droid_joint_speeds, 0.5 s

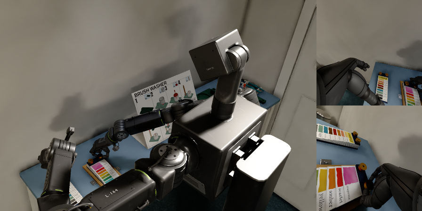R joints 55 7 -86 48 51 -31 18, 600 15 43, 0 0 -100, 82 58 0, 13, tips 16 21 91, 14 57 92, 5 37 59, -8 35 51, -18 34 46. L joints 91 90 -99 129 -118 48 -85, 461 303 331, 17 -56 -81, -84 -51 18, 81, tips 12 11 103, 20 -89 104, 5 -90 106, -8 -34 55, -18 -33 50. Torso joints 864. Base. Camera -281 721 1157, 51 -64 -58, -74 -66 8

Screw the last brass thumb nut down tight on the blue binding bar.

[0.00, 0.00, 0.00, 0.00, 0.00, 0.00, 0.00, 0.91, -0.025, 0.012, -0.002, 0.022, -0.014, -0.003, 0.000, 0.000, 0.000, 0.000, 0.000, 0.000, 0.000, 0.000, 0.000, 0.00, 0.00, 0.00, 0.00, 0.00, 0.00, 0.00, 0.00, 0.000, 0.000, 0.000, 0.000, 0.000, 0.000, 0.000, 0.000, 0.000, 0.000, 0.000, 0.000, 0.000, 0.000, 0.000, 0.000, 0.000, 0.000, 0.000]
